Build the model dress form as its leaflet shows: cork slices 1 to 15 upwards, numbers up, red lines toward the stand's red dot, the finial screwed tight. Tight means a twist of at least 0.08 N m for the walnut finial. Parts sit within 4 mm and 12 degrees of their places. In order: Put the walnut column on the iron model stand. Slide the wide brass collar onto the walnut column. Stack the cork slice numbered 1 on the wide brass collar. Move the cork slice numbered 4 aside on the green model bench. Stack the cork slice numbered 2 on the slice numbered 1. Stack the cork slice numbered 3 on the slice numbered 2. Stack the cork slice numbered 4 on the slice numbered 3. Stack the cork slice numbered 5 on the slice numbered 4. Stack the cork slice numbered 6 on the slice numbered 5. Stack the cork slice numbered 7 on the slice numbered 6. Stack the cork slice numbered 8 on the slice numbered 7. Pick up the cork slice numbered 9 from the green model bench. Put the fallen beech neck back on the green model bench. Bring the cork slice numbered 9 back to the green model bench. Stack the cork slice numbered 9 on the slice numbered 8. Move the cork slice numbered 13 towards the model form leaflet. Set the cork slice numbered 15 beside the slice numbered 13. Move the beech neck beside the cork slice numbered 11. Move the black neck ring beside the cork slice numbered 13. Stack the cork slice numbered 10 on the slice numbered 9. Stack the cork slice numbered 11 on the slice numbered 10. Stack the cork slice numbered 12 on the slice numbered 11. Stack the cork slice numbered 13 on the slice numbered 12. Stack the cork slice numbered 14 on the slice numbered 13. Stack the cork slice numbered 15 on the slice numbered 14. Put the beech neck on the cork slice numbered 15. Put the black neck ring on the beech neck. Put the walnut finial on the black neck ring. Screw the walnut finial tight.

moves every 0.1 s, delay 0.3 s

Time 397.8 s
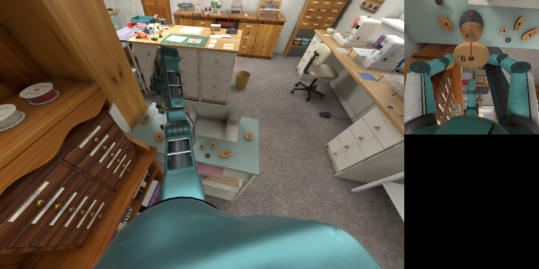C552 R456611378498599487576493436067t500454653i538522652m469518651e480593323 E476552

R500517499502500500500
R499527498511500498500
R499536497520500496500
R499543496524500496500
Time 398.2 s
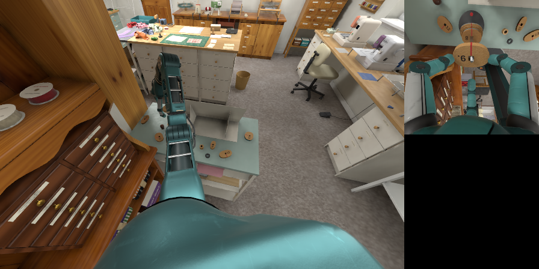C552 R456617378498599487576493436067t500454653i538522652m469518651e481597322 E476552

R499544497525500496500
R499538497526500495500
R499529498526500495500
R499522499525500495500
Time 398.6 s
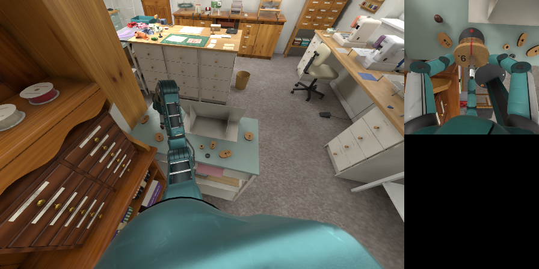C552 R456633378503599516576508436067t500455653i538522652m469518651e480616311 E476552

R500518499524500495500
R500513500517500497500
R500509500509500498500
R500505501
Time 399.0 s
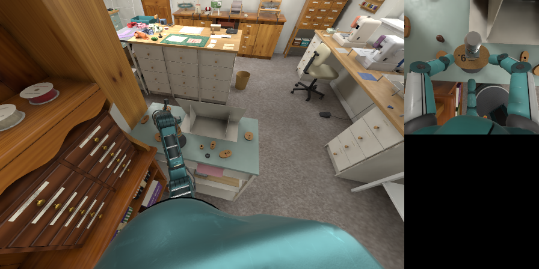C552 R456644378510586551577526442067t500455653i538522652m469518651e481636290 E476552

hold
hold
hold
hold
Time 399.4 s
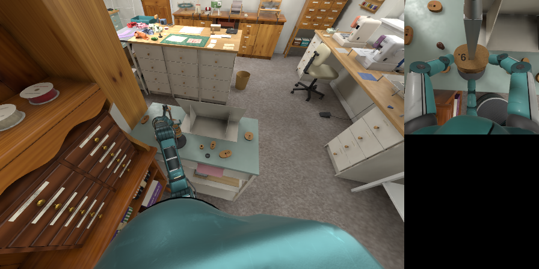C552 R456647378512578561578531446067t500455653i538522652m469518651e482642280 E476552

hold
hold
Rt500503500i497498500
Rt500501500i499500500
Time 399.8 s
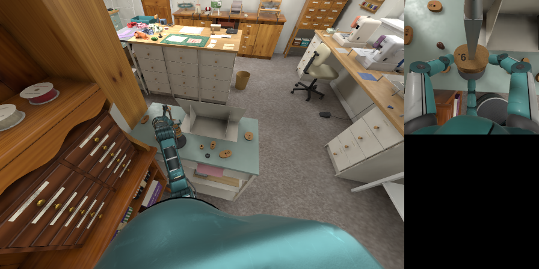C552 R456647378512578561578531446067t500455653i538522652m469518651e482642280 E476552

Rt500499500i501500500m499501500
Rt500498500i501501500m498501500
Rt500498500i502501500m497502500
Rt500497500i502501500m497502500
Rt500495500i505503500m491505501
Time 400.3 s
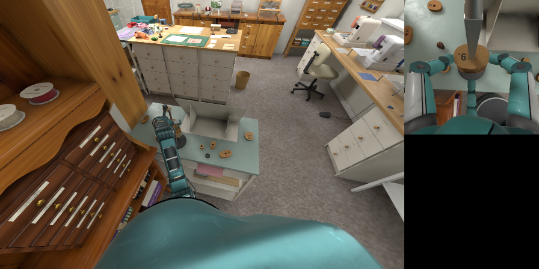C552 R456647378512579561578530445069t500454653i539523652m469518651e482642280 E476552

Rt500497500i503502500m491505501
Rt500499500
hold
Rm498501500
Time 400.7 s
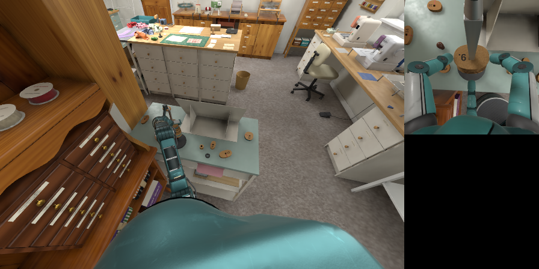C552 R456647378512579561578530445077t500450653i542524652m464521652e482642280 E476552

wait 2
R500497500t500499499i502501500m498501500
R500494499
R500491497t500499500
R499488492
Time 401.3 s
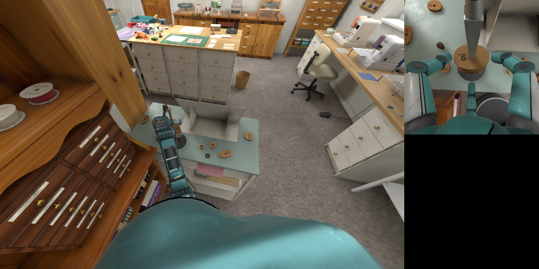C552 R456647378512579561578530445084t500449653i544525652m457525652e482642280 E476552

R496482479
R494474469499500500500
R494463478496498502500
R495453495492497503500
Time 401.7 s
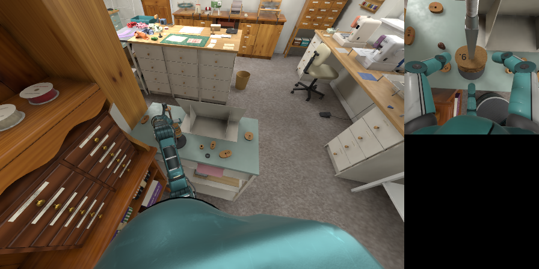C552 R456643376512578561578531446087t500448652i545526652m455526652e482641280 E476552

R497446505490498504500
R498442506489499505500
R500440505488501505500
R502441505488503506500
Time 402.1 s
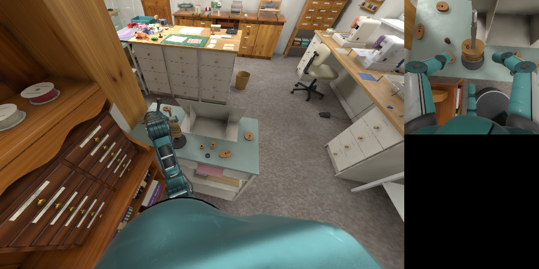C552 R454629368508582557579530446088t500448653i545526652m455526652e479637287 E476552

R504452505490504505500
R504466505492504504500
R503483504
R501494502
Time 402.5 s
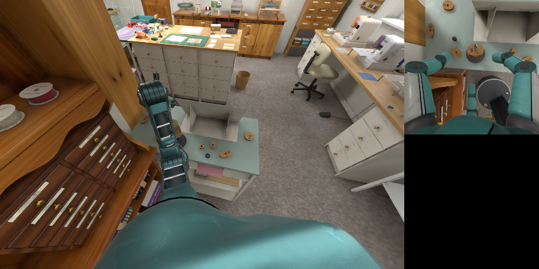C552 R453604370502590543576527440088t500448653i545526652m455526652e474617309 E476552

R499500500500500500500
hold
hold
B500500497
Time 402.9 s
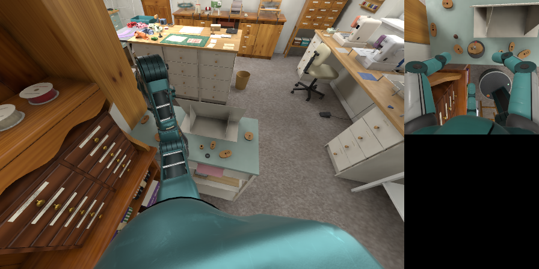C552 R454595371500593536573525436088t500448653i545526652m455526652e474607315 E476552

B500500491
B500500483
B500500477
R502500500 B500500471
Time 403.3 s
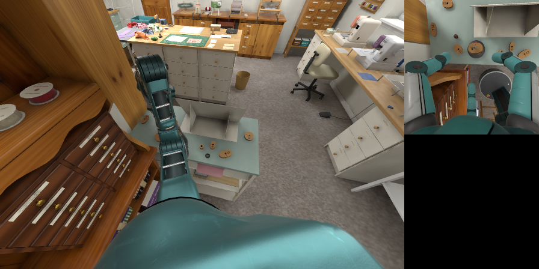C552 R454595371500593536573525436088t500448653i545526652m455526652e474607315 E476552

B500500465
B500500458
B500500453
B500500448
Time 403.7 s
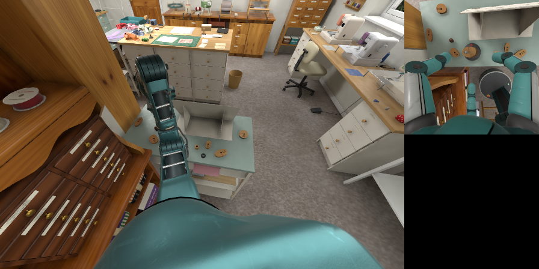C552 R454595371500593536573525436088t500448653i545526652m455526652e474607315 E476552

R501499500 B500500443
B500500438
B500500433
B500500429
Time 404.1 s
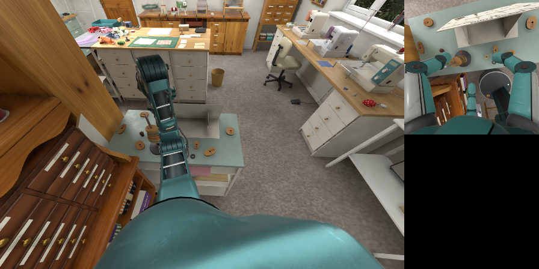C552 R455595371500593536573525436088t500448653i545526652m455526652e474607315 E476552

B500500426
R501500500 B500500423
B500500420
B500500417
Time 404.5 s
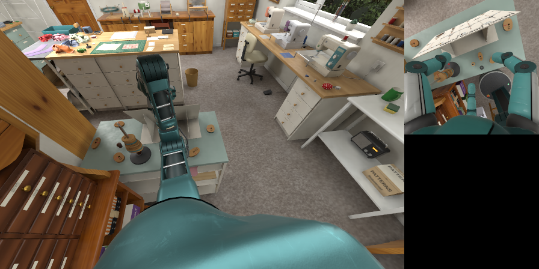C552 R455595371500593536573525436088t500448653i545526652m455526652e474607316 E476552

R500500500 B500500415
B500500414
B500500414
B500500413
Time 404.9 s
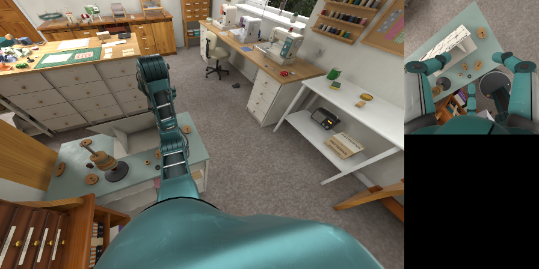C552 R455595371500593536573525436088t500448653i545526652m455526652e475607316 E476552

B500500413
B500500414
B500500416
B500500418
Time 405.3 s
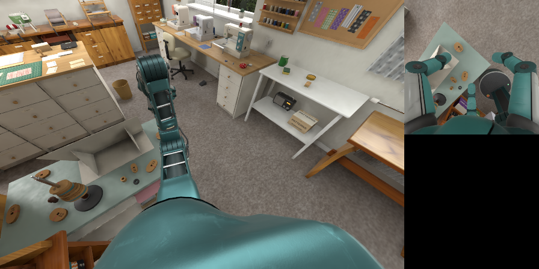C552 R455595371500593536573525436088t500448653i545526652m455526652e475607316 E476552

B500500420
B500500422
B500500425
B500500429
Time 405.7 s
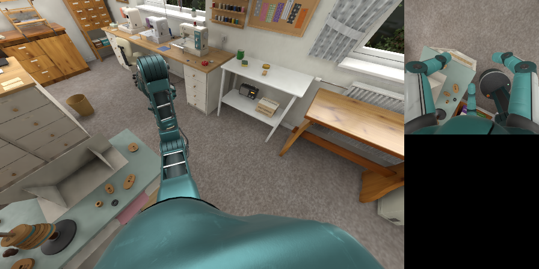C552 R455595371500593536573525436088t500448653i545526652m455526652e475607316 E476552

B500500434
B500500439
B500500443
R499500500 B500500448
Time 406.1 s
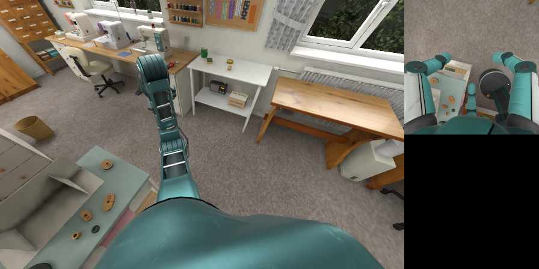C552 R455595371500593536573525436088t500448653i545526652m455526652e474607316 E476552

B500500454
B500500460
R499500499 B500500465
B500500471
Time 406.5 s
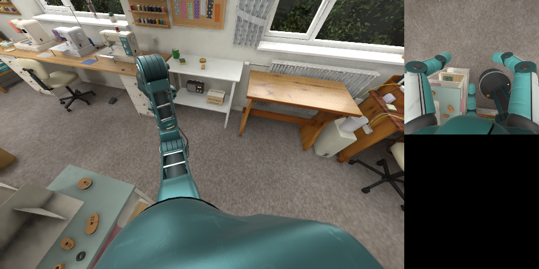C552 R455595371500593536573525436088t500448653i545526652m455526652e474607316 E476552

B500500478
B500500485
R499500500 B500500492
B502500496
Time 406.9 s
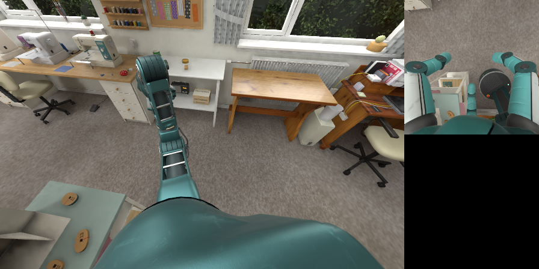C552 R455595371500593536573525436088t500448653i545526652m455526652e474607315 E476552

B509500493
R499500500 B521500484
B533499473
R499503506 B543499464
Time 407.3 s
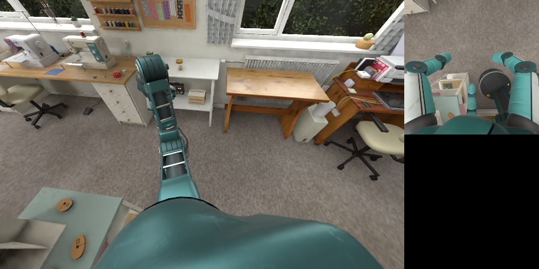C552 R454595371500593536573525436088t500448653i545526652m455526652e474607316 E476552

B552498457
R501501503 B559498452
B564497448
B566497447
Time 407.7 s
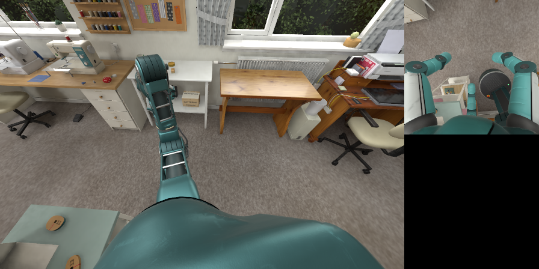C552 R454595371500593536573525436088t500448653i545526652m455526652e474607316 E476552

B565497447
B562497450
B556498454
B548498462
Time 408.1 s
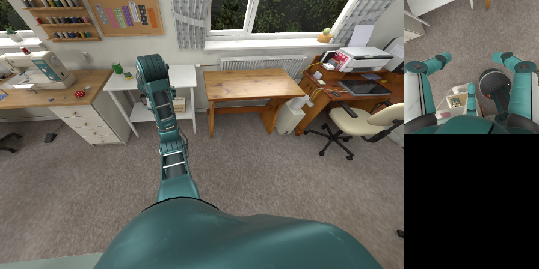C552 R455595371500593536573525436088t500448653i545526652m455526652e475607316 E476552

B539499469
B528499478
R500498497 B516499487
B507500497
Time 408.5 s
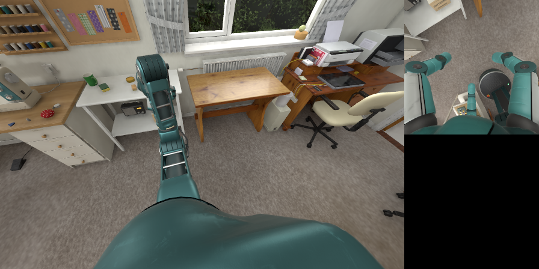C552 R455595371500593535573524436088t500448653i545526652m455526652e475606315 E476552

R500498496 B507500508
B514500518
B524500526
R496503505 B532501535
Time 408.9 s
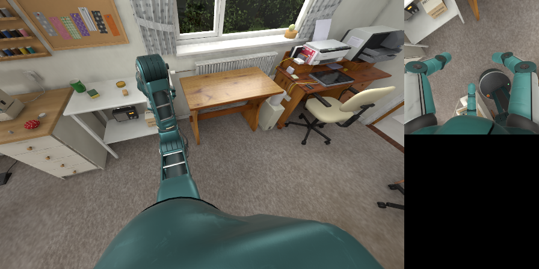C552 R455595371500593535573524436088t500448653i545526652m455526652e474606315 E476552

B540501544
B547502550
B554502556
R498500499 B559503562
